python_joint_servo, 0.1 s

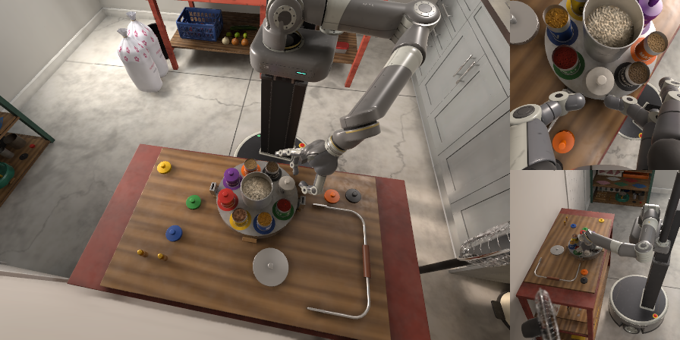R joints -99 90 -79 120 56 70 108, 479 169 129, 23 -41 -88, -79 -61 8, 28, tips 0 -27 156, 30 109 169, 0 24 159, -30 110 168. Torso joints 886. Base. Camera 872 148 834, -48 -16 -87, -29 96 -2
arm.servo_j([-1.720, 1.575, -1.375, 2.088, 0.985, 1.221, 1.879])
arm.gripper.move(0.028)
arm.move_thumb(0.000, -0.027, 0.156)
arm.move_index(0.030, 0.109, 0.169)
arm.move_middle(0.000, 0.024, 0.159)
arm.move_ring(-0.030, 0.110, 0.168)
torso.move(0.886)
base.move(0.000, 0.000, 0.000)

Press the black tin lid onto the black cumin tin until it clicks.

arm.servo_j([-1.769, 1.578, -1.354, 2.035, 0.989, 1.249, 1.902])
arm.gripper.move(0.030)
arm.move_thumb(0.000, -0.027, 0.157)
arm.move_index(0.030, 0.123, 0.158)
arm.move_middle(0.000, 0.025, 0.159)
arm.move_ring(-0.030, 0.122, 0.160)
torso.move(0.888)
